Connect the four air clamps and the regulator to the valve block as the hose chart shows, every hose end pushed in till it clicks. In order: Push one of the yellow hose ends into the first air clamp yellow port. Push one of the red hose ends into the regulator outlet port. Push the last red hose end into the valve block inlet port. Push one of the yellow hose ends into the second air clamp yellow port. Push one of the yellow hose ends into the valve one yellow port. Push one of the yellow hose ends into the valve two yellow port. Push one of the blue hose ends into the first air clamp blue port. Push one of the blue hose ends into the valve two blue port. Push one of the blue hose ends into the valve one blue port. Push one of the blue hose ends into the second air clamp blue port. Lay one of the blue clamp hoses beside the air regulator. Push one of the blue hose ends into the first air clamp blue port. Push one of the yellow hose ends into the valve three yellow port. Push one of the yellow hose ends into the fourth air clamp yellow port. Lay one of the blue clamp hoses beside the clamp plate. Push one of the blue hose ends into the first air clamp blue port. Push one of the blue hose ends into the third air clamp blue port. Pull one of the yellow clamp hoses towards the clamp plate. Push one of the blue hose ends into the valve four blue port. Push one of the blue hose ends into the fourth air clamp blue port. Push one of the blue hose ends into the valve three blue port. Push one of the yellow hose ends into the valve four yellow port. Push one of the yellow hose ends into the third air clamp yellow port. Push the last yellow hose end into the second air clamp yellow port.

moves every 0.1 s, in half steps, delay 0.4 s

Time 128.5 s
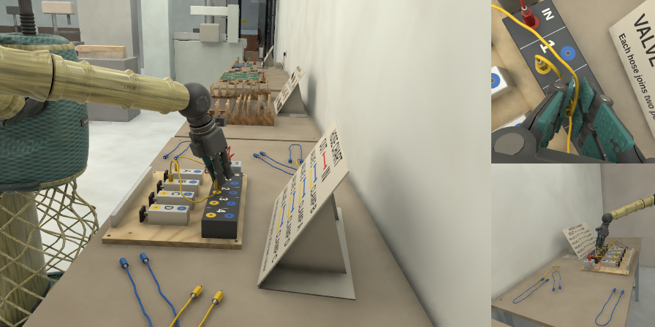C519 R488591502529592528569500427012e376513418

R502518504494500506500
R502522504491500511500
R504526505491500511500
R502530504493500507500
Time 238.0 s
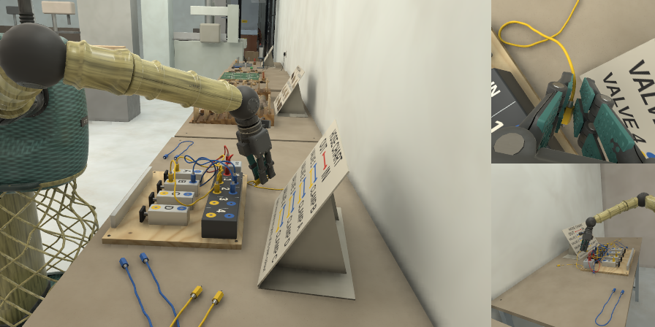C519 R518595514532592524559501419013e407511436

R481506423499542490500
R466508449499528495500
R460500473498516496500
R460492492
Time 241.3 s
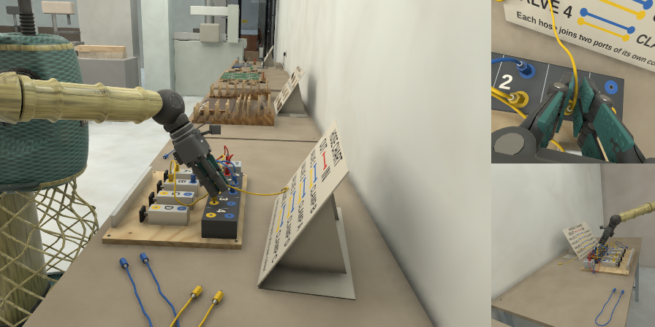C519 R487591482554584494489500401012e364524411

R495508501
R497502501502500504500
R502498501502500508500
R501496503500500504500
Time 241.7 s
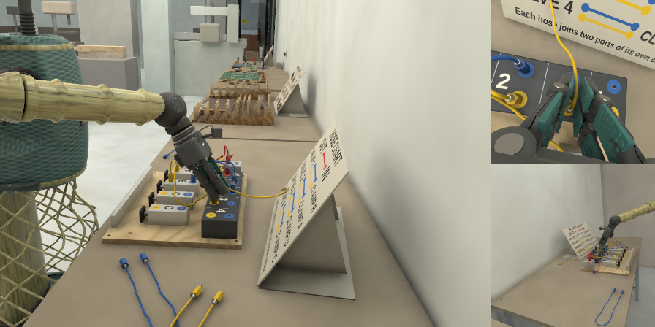C519 R487593482554584494489500401012e365524411

R499494502
hold
hold
R497506501
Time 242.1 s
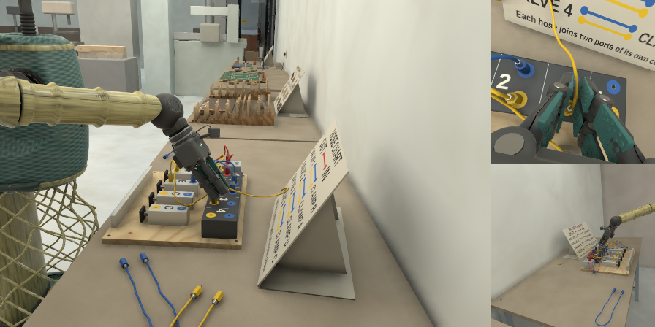C519 R487593482555583494489500401012e363525410

R497516501
R499518502
hold
R499512502
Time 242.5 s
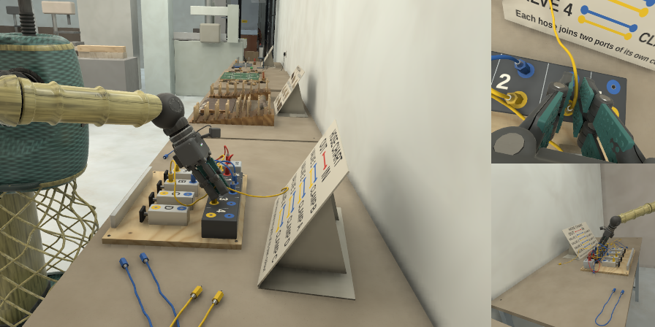C519 R487593482555583494489500401012e364524410

R497506501501500503513
R497504501
hold
hold
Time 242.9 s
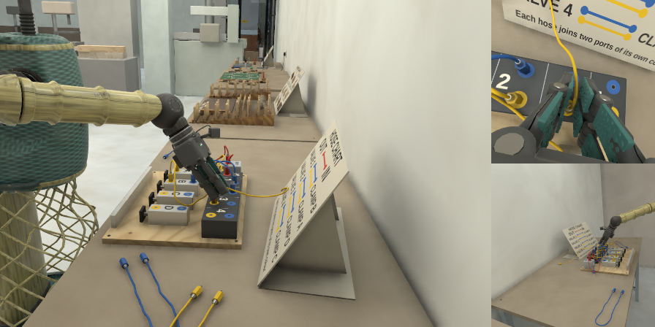C519 R487593482555583494489500401012e364524411

R499496502500500500505
R492484502
R479468504
R459448505
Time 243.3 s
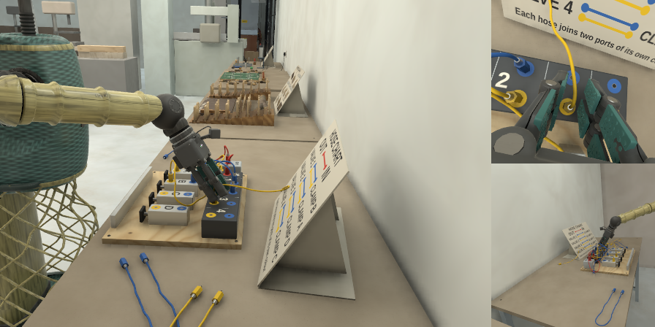C519 R487594482554584494489500401025e364524411

R449434511500502500500
R465418519501518505500e500476504
R494412529503534514500e549420530
R527424540505542519500e585392549
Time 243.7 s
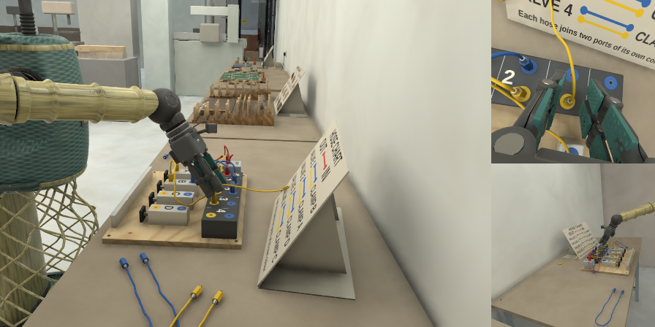C519 R484589482554584494489500401030e362525410

R547440545505548519500e600388566
R558452547506552518500e606394579
R569462549507558516500e610404588
R576474551511562513500e614418598
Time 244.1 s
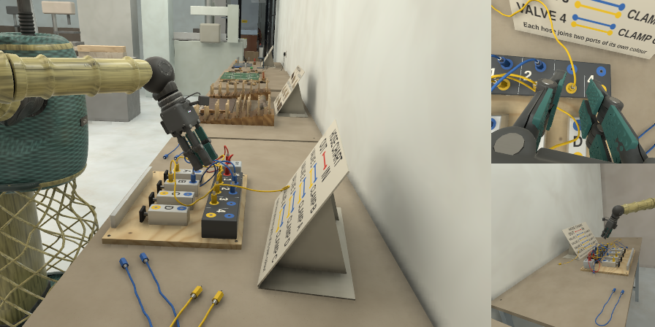C519 R479572486548587488473501404030e361520411

R584488558512566512500e614436605
R586492567511568509500e612454608
R587496569510568506500e607472605
R587500569512568503500e597486602
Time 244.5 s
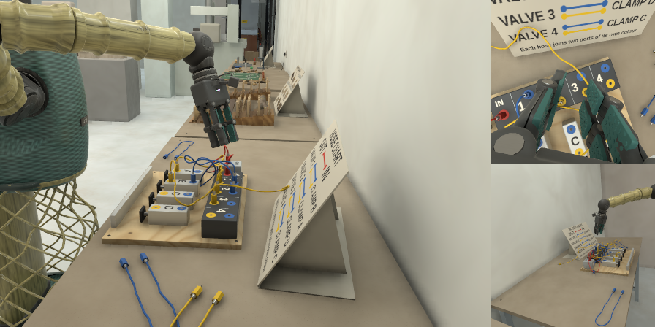C519 R492562496529593477437500423030e384497427

R586502567513570501500e589498596
R585502568514570499500e583506595
R584502570514568499500e576514591
R584504570514568497500e569520587
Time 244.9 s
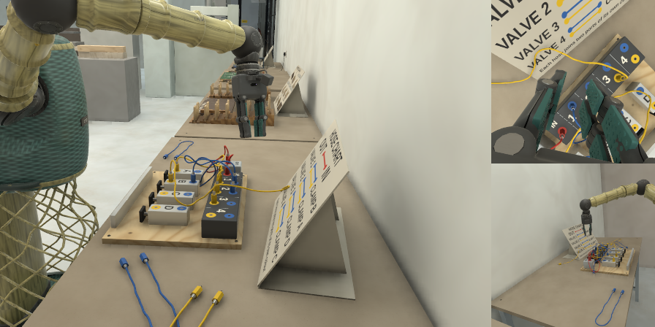C519 R511561510509596475407499464030e408487450

R585508571513570494500e563526585
R581520571511566493500e556530581
R568546561509554494500e549540565
R554568545506542494500e541542548
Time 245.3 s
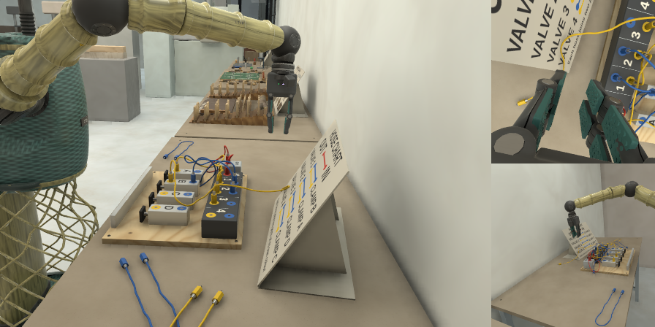C519 R529562525496599484401499516030e427488471

R537584527503530495500e531542530
R524588519500518496524e524542519
R518588516500514496500e522544514
R518586516499514497500e523546516
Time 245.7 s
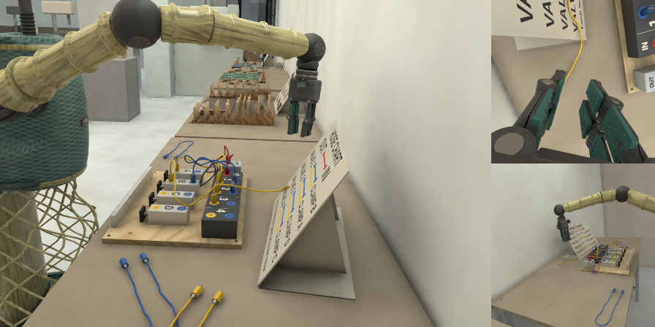C519 R545569540494600494418499557030e440495490

R518584513501512498500
R516580512501510498500
R513558510499508497500
R507534507499506497500
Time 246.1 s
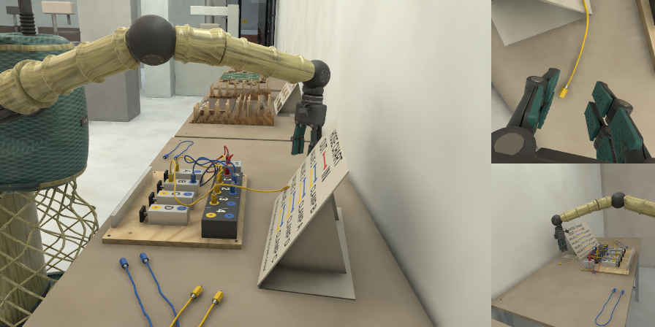C519 R551587545495600495428500569054e447505496

R502512504
hold
R500498500500500500500
hold
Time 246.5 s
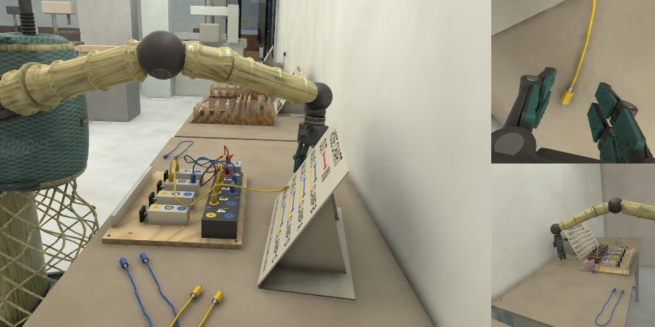C519 R554602547495600496433500574054e451513501

R498502499500500500476
R498512499500502500500
R498524499500504500500
R498536499500506500500e505520496
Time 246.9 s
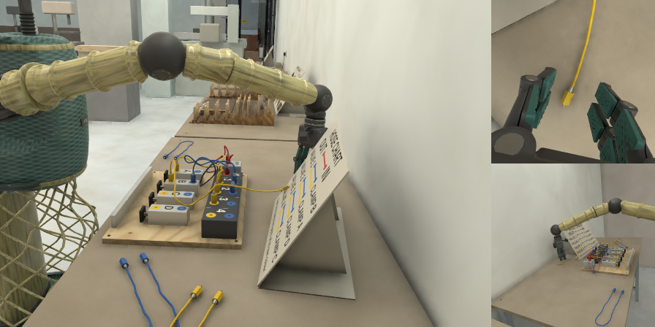C519 R555603547495600496434500575054e451514502

R498540499500506500500e507524497
R498534499e504518498
R497522501e503510499
R499514502e501508498
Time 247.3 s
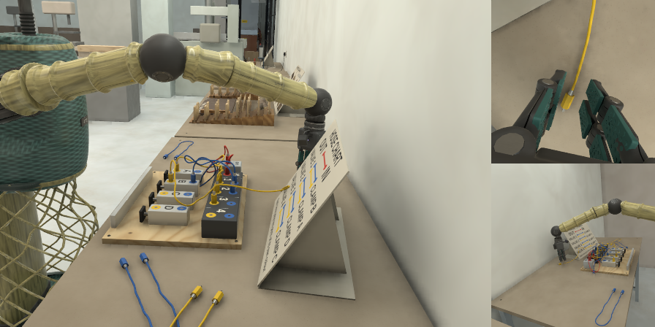C519 R554607547495600496436500576030e452515502

R500512500
hold
hold
R497502501500500500478
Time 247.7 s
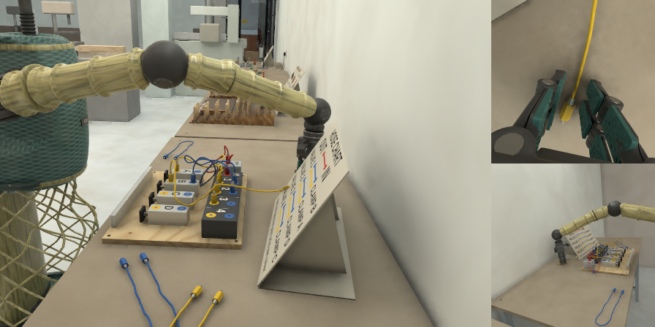C519 R554613547495600496437500578030e453519501

hold
hold
R500500500
hold
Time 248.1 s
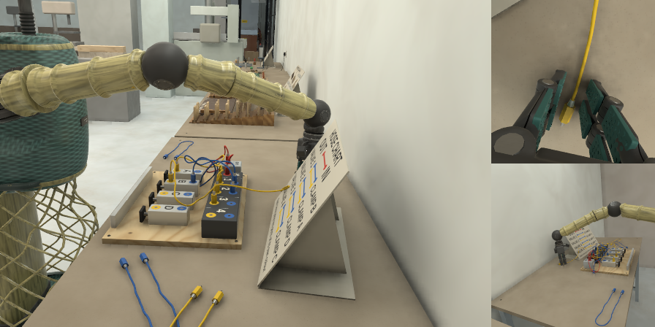C519 R554614547496600496437500578030e453520501

hold
R500486500
R496468500499494502500
R478440494497472501500
R460420489496450502500e472444462
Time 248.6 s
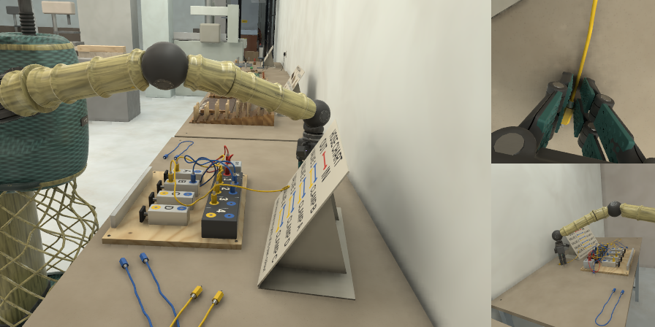C519 R554614547495600496437500578013e453520501

R446410485495438504500e465440453
R442412483494430506500e462442451
R444416480491428506500e460442454
R442422472490428505500e456444452
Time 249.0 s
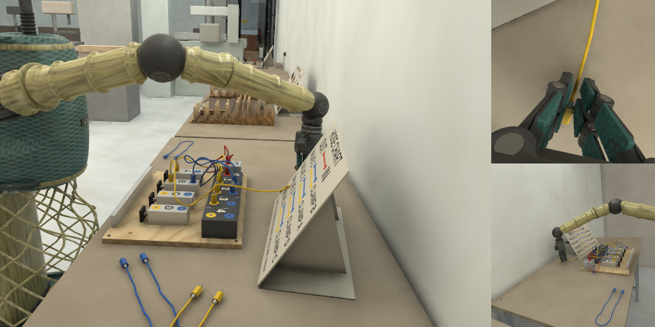C519 R551606546496600494427501568013e451515499

R443428458488428504500e452448445
R445434448486428503500e445454436
R447440437484430500500e438458429
R447446430483430497500e431464421
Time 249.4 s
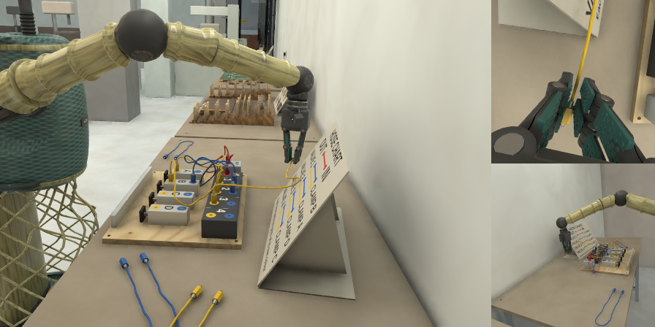C519 R539588542498599487403501524013e443502489

R447450425484430495500e423472411
R449456419485430493500e416484404
R456468407485430491500e408502394
R464480398486430489500e403520387
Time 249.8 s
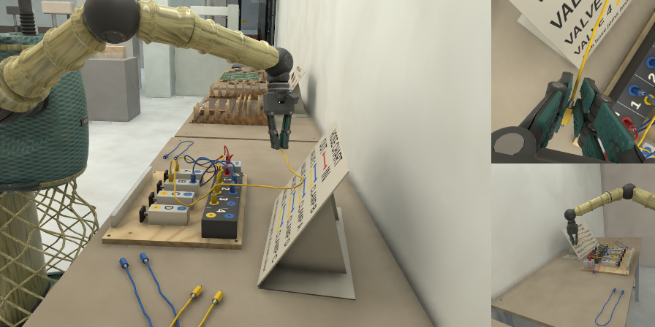C519 R527574530508597478404501471013e431491475

R475494388489432487500e399544382
R481506381491434485500
R484518380493438484500e389548402
R488528385493442484500e394548416
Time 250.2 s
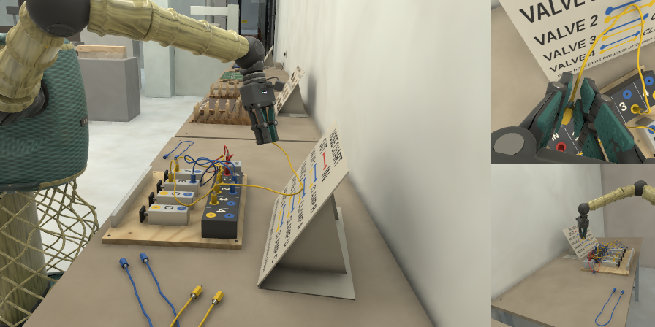C519 R517566511527593476432501426013e412488454

R494550398495454485500
R505580412498468487500
R511598432499480490500
R510600457500488493500
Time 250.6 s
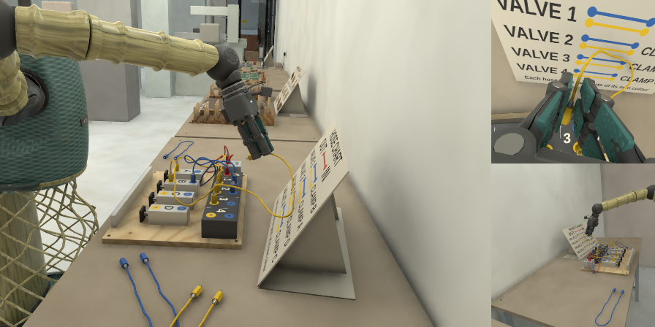C519 R513568485547588488474501403013e390498430

R494578480e492540486
R475554494
R464526501498502499500
R460500504
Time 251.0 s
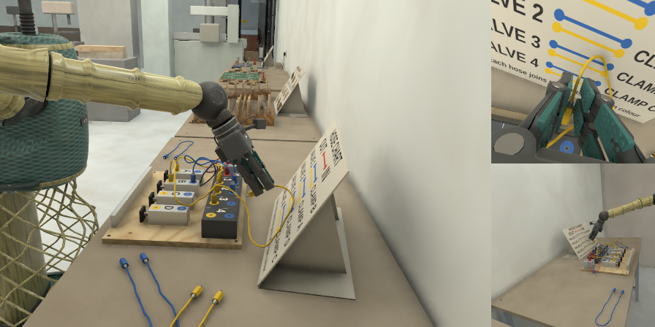C519 R515586468555583499497501400013e377512418

R462486500
R465484500
R473482502500500504500
R482486503
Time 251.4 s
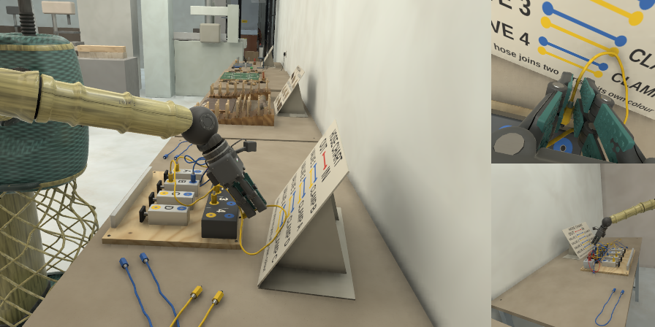C519 R509595466558582499497500400014e371520413

R487480502
R493472500
R477462484502514501500
R447456460500532500500
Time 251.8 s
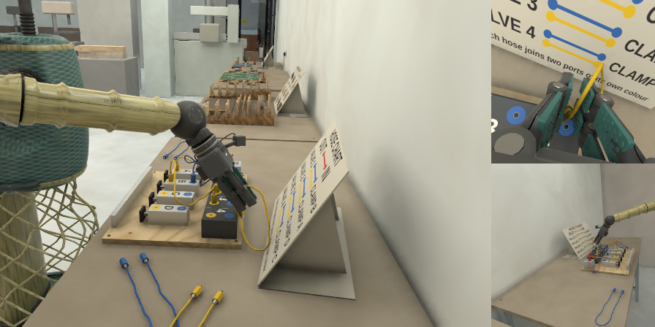C519 R504593466557582499497500400012e366522412

R415458451500550500500
R395470457499562502500
R388486481499568502500
R383498508497570501500
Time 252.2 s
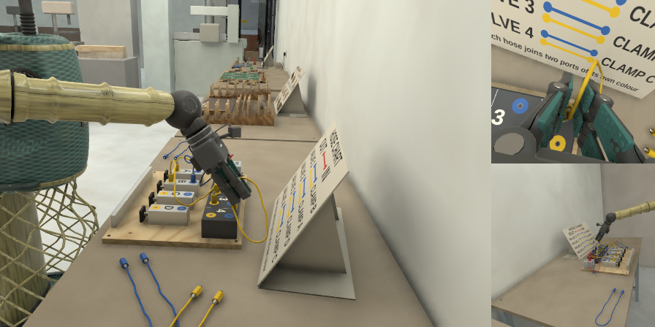C519 R497585461556583493487501401012e359525409

R383504527496568502500
R390510538498562503500
R411516546499552502500
R434522551501538503500
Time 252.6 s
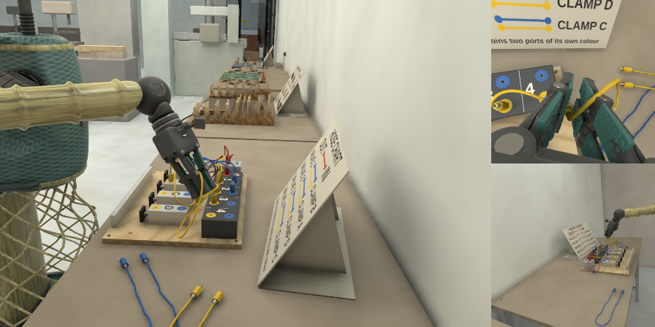C519 R477581456549583472449502414012e349535406

R458524554501526503500
R474524554501516503500
R485518544499510502500
R489512529
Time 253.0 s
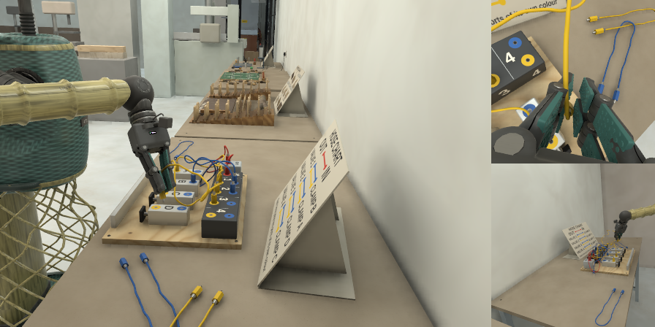C519 R455584465534582454418501442012e350534406

R493506515502502501500
hold
hold
hold
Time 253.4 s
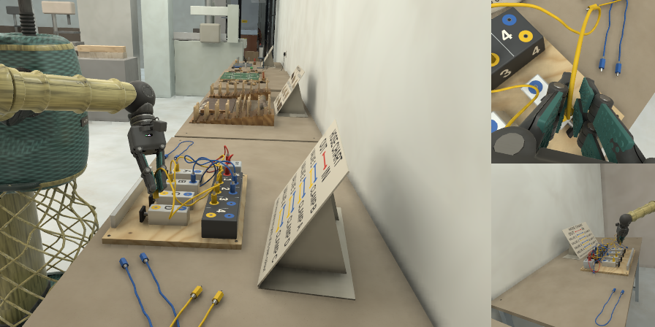C519 R450588474527582450413499452012e359521410

R501500503
hold
hold
hold
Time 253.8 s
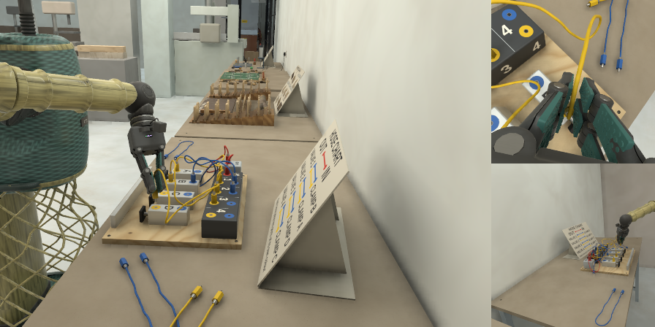C519 R449589475527583451412500452012e361520411

hold
hold
hold
hold
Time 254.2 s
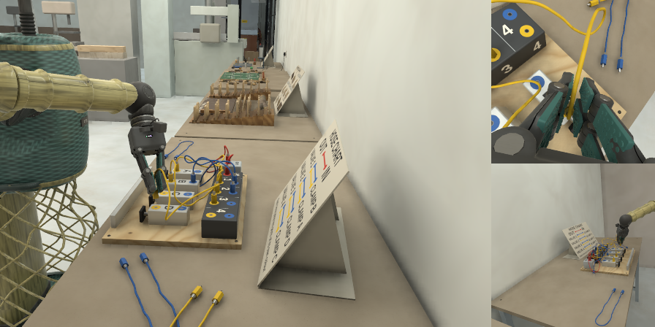C519 R450589475527583451412500452012e361519411

hold
hold
R500500500503500499500
R500502500511500505500
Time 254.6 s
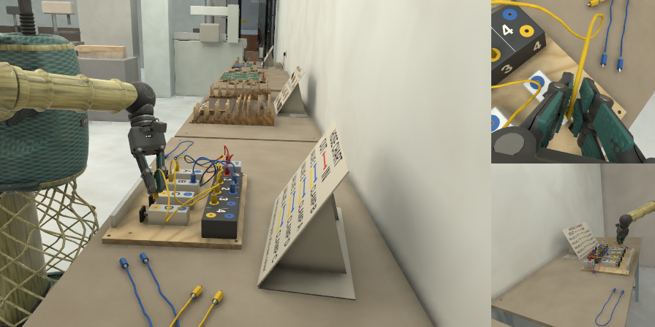C519 R450589475527583451412500452012e361519411

R501508498520500510500
R502512497527500514500
R503514495530500516500
R501516498524500515500
R502516501515500509500
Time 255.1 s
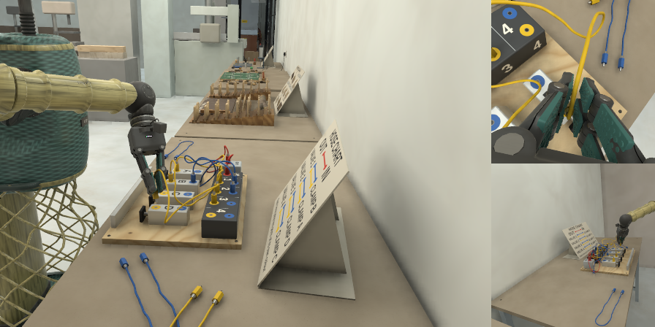C519 R450589475526585454412500452012e360521410

R502516501507500504500
R500514500
R500516500503500502500
R500520500505500503500
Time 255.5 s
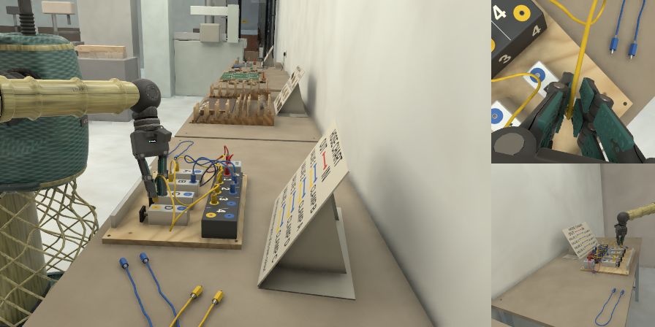C519 R450592474516594471412500452012e355528408

R501524498505500503500
R500526500
R498520503493500496500
R496514507486500492500e511498502
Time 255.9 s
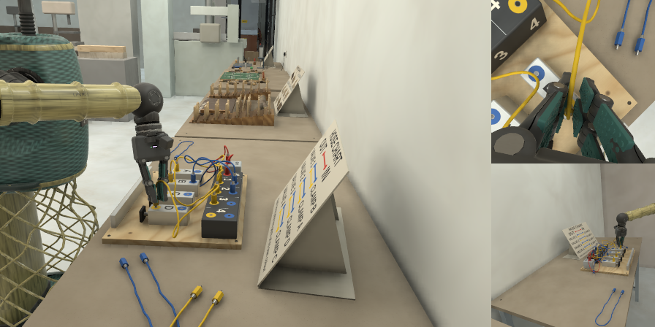C519 R450595474514596475412500452012e355529407

R497508505
R499504502502500501500
R500500500505500503500
R499496502
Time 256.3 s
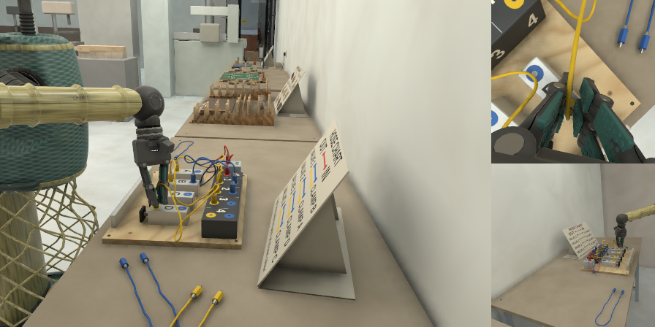C519 R450597474514596476412500452012e355529407

R499494502
hold
R499494502502500501500
hold
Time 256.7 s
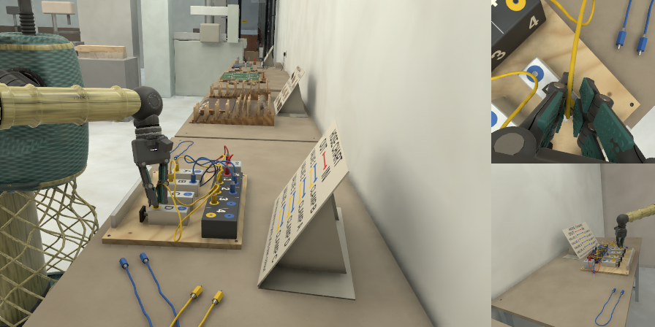C519 R450597474515596474412501452012e355530407

hold
R499494502500500500513
hold
hold
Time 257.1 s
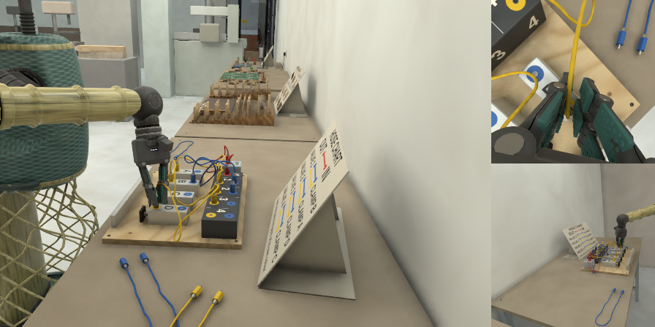C519 R450597474514596474412500452012e355530407

hold
R500500504500500500505
R493494515
R489486529
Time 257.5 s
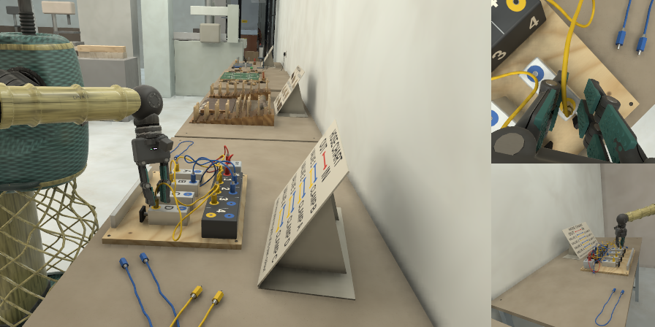C519 R450596474514596475412501452025e355530407

R482474552
R474462573
R476448586499504502500
R482434590499508502500e559408541
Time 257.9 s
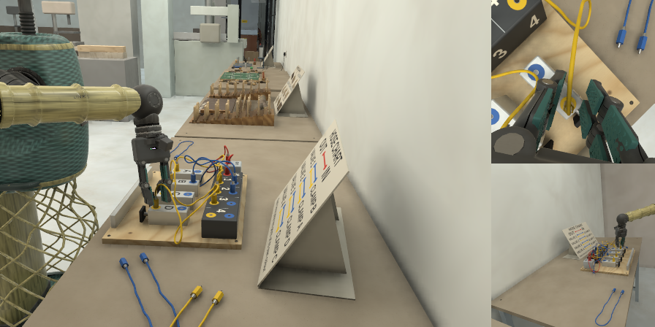C519 R450596475514596475412501452030e355529407

R505414588500516500500e565398554
R527402582502526501500
R544412585502532501500
R551432592502534501500e584396593
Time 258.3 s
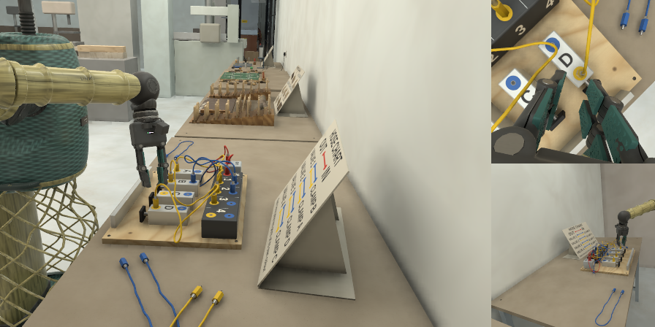C519 R445588489514596474412500453030e362517412

R555454602500534500500e591412600
R556474607500536500500e596426611
R561490615500538500500e600438617
R565498620501540498500e598452623
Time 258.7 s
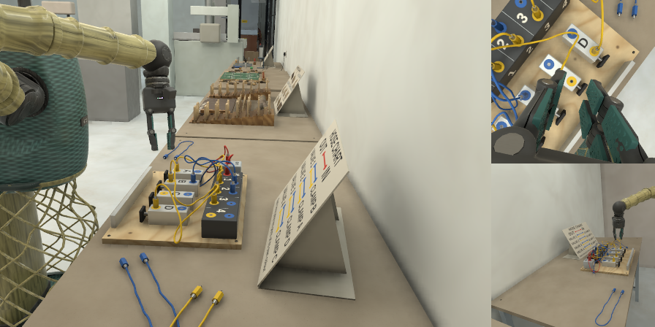C519 R451568510509595471404500472030e382488431

R560520612501534498492e592472615
R548548590503526499500e581498594
R534572563503516499500e568516565
R522582537501508498500e555528541
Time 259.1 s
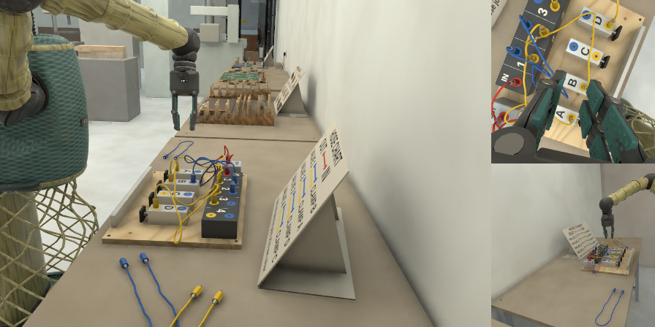C519 R463563533500595470400500499030e403474457

R512572519e539528521
R505552510
R503528507
R501512503
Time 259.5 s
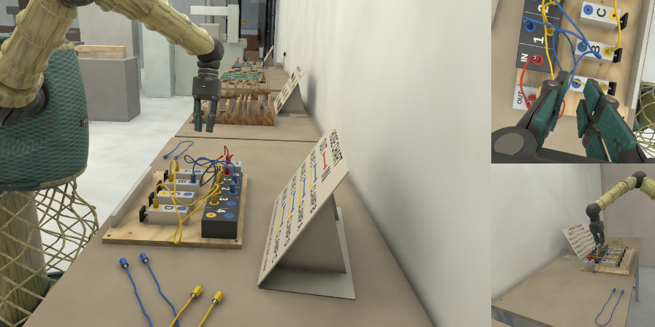C519 R472571550495595470401500515022e416474471

hold
hold
hold
R503508507495500501496
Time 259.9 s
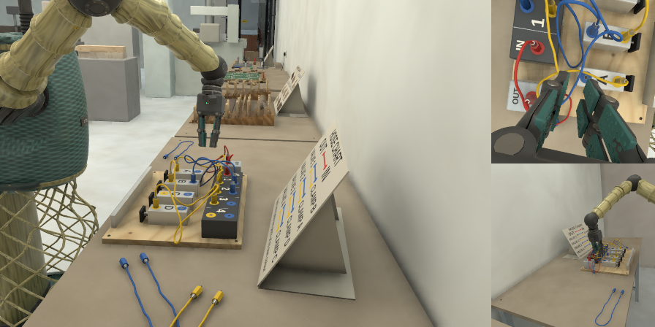C519 R474583553495595470401500516022e422478475

R505518510489500503500
R511532513485500502500e533506553
R512538515482500503500e540510562
R508540510485500502500e534512551
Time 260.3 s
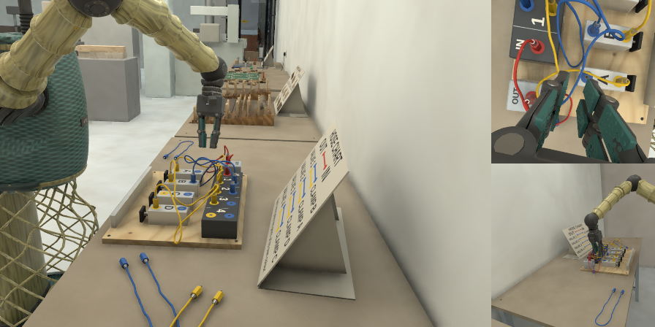C519 R474583553495595470401500516022e422478475

R505536508e523512531
R501528503497500501500e515512514
R500520500e509510505
R500510500
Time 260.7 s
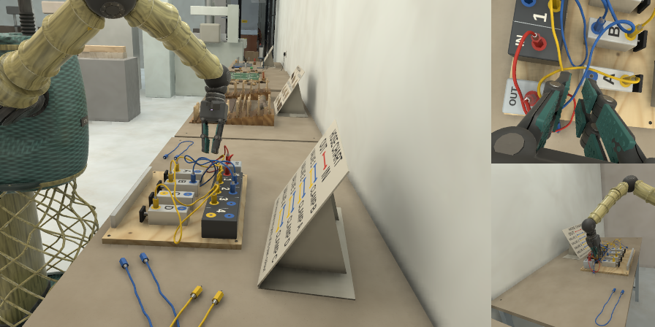C519 R476589555493592461401500516018e429479486

hold
R498498499501500498482
R500500500
hold
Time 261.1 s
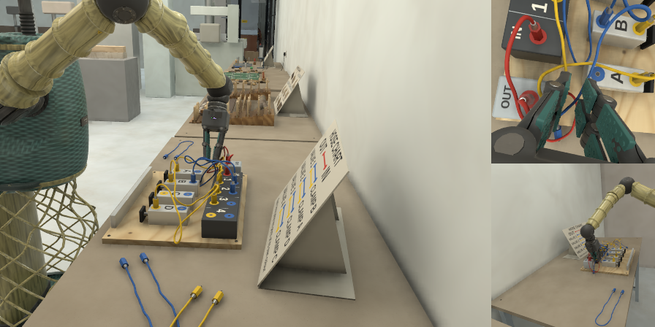C519 R477596556492590457401500516018e433482490

hold
hold
hold
R498488496507500500500
